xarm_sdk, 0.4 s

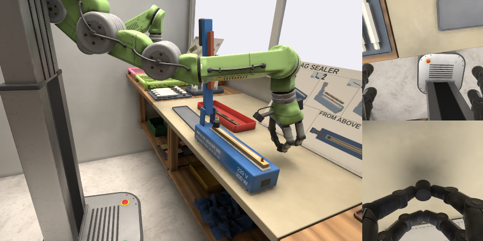R 664 -388 63, 30 -1 -96, 3 100 0, 14, tips 18 -14 145, 18 16 146, -18 5 142, -18 -4 142. L 341 186 169, 0 0 -100, 0 -100 0, 126, tips 18 74 147, 18 -74 147, -18 -74 147, -18 74 147. Base. Camera 212 -887 381, 22 89 -39, 97 -22 3
right.set_servo_cartesian([664.5, -388.4, 63.1, -180.0, 17.2, 178.5])
right.set_gripper_position(97)
right.move_thumb(18.0, -14.0, 145.4)
right.move_index(18.4, 16.4, 145.7)
right.move_middle(-18.4, 5.4, 142.3)
right.move_ring(-18.4, -3.9, 142.0)
left.set_servo_cartesian([341.1, 185.9, 168.7, 180.0, 0.0, 0.0])
left.set_gripper_position(850)
left.move_thumb(18.4, 74.0, 146.6)
left.move_index(18.4, -74.1, 146.5)
left.move_middle(-18.4, -74.1, 146.5)
left.move_ring(-18.4, 74.1, 146.5)
base.move(0.0, 0.0, 0.0)

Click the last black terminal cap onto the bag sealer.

right.set_servo_cartesian([625.9, -408.2, 88.0, -180.1, 16.7, 206.6])
right.set_gripper_position(0)
right.move_thumb(18.0, 18.6, 125.7)
right.move_index(18.4, -29.7, 113.8)
right.move_middle(-18.4, -29.5, 116.5)
right.move_ring(-18.4, 29.9, 116.1)
left.set_servo_cartesian([340.8, 185.7, 169.0, 179.9, 0.0, 0.0])
base.move(0.0, -0.1, 0.0)
